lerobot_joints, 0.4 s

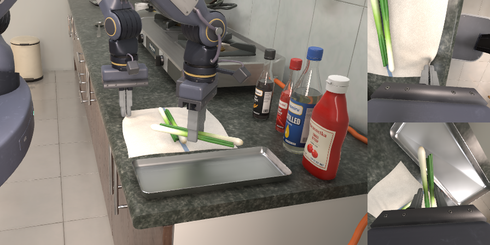R joints -18 48 -12 87 -15 50 53, 527 -129 56, 0 0 -100, -55 -83 0, 30. L joints -10 43 8 115 -46 36 -30, 400 97 13, 2 0 -100, -100 -5 -2, 2. Torso joints 510. Base. Camera 316 -857 425, 22 88 -42, 97 -22 5
{"right_j1.pos": -17.8, "right_j2.pos": 48.0, "right_j3.pos": -11.9, "right_j4.pos": 86.7, "right_j5.pos": -14.6, "right_j6.pos": 50.2, "right_j7.pos": 52.8, "right_grip.pos": 27, "left_j1.pos": -9.7, "left_j2.pos": 42.9, "left_j3.pos": 7.9, "left_j4.pos": 115.3, "left_j5.pos": -46.3, "left_j6.pos": 35.8, "left_j7.pos": -30.2, "left_grip.pos": 2, "t1.pos": 510.3, "forward.pos": 0.0, "left.pos": 0.0, "turn_left.pos": 0.0}

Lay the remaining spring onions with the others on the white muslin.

{"right_j1.pos": -30.3, "right_j2.pos": 52.8, "right_j3.pos": -17.7, "right_j4.pos": 84.7, "right_j5.pos": -6.5, "right_j6.pos": 50.8, "right_j7.pos": 85.5, "right_grip.pos": 25, "left_j1.pos": -9.7, "left_j2.pos": 43.2, "left_j3.pos": 7.7, "left_j4.pos": 115.2, "left_j5.pos": -46.5, "left_j6.pos": 35.6, "left_j7.pos": -30.1, "left_grip.pos": 4, "t1.pos": 510.0, "forward.pos": -0.1, "left.pos": 0.2, "turn_left.pos": 0.0}
